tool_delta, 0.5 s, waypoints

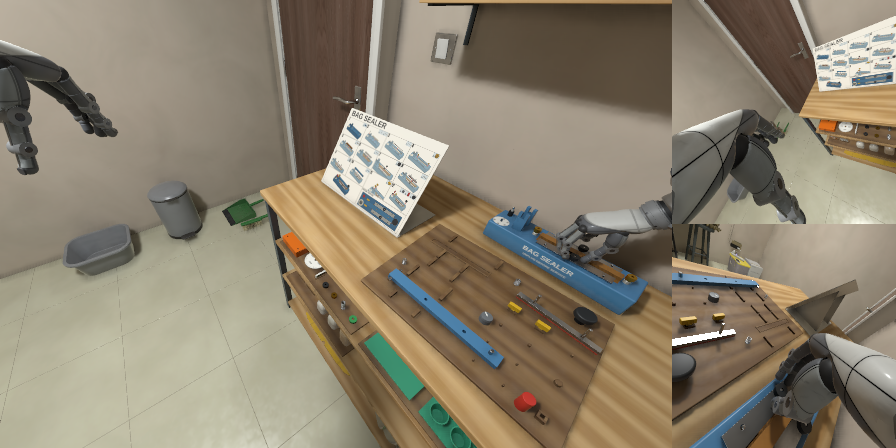R 602 487 452, -3 100 1, -86 -4 50, 24, tips 15 30 134, 26 71 135, 7 71 135, -11 43 72. L -373 154 357, 0 100 0, -6 0 -100, 104, tips 9 10 133, 25 -112 135, 6 -113 135, -11 -113 131. Base. Camera 568, 0 65 76, 100 0 0

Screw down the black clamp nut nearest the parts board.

R500500500500500500490t501505500i500496500m500494500r500500500 L500500500 B500500500
